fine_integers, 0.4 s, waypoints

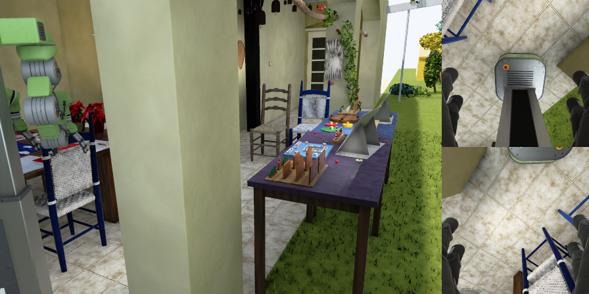R 391 -169 1002, 0 0 -100, 0 100 0, 126, tips 18 -74 147, 18 74 147, -18 74 147, -18 -74 147. L 385 52 1032, 0 0 -100, 0 -100 0, 126, tips 18 74 147, 18 -74 147, -18 -74 147, -18 74 147. Base. Camera -1321 -628 1447, 95 -17 -27, -19 -98 -4
39128,-16947,100193,17,-31415,57,12610,1846,-7385,14667,1842,7370,14671,-1842,7371,14671,-1842,-7369,14672,38512,5237,103202,-31416,-1,28,12610,1842,7401,14657,1842,-7408,14653,-1842,-7408,14653,-1842,7409,14653,0,0,0

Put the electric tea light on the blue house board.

39096,-16940,100205,17,-31420,58,12610,1845,-7383,14668,1842,7362,14674,-1842,7363,14674,-1842,-7365,14673,38477,5242,103216,-31404,-1,17,12610,1842,7401,14657,1842,-7408,14653,-1842,-7408,14653,-1842,7409,14653,9827,781,-1413
